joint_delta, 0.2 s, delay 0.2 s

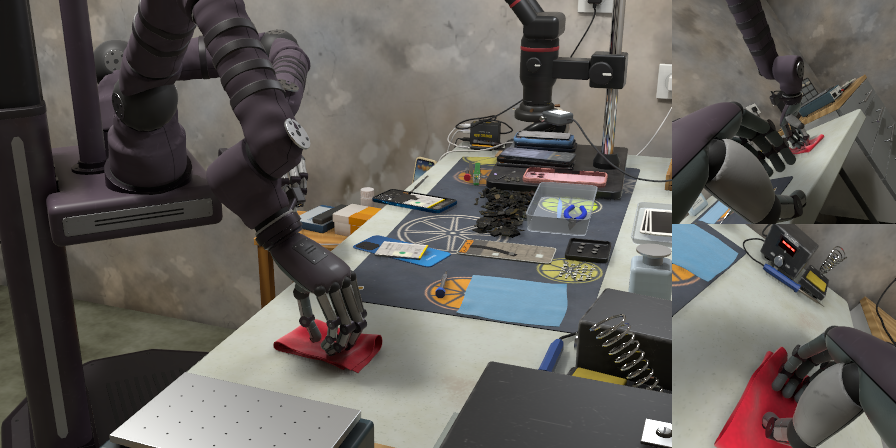R joints 73 21 -9 93 56 22 -77, 195 -772 15, 4 1 -100, 62 -79 1, 25, tips 15 22 139, 21 62 140, 4 62 140, -13 62 136, -28 65 121. L joints -8 90 64 105 24 -12 -107, 225 -434 75, -17 -65 -74, 9 74 -67, 30, tips 15 -20 140, 21 -65 141, 4 -65 141, -13 -65 136, -27 -68 121. Torso joints 429. Camera -153 -1778 564, 32 88 -34, 94 -35 -3

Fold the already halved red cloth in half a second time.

R498493498505496501504502t500497501i500501500m500501500r500502500l500502500 Lt500499500i500500500m500500500r500500500l500500500
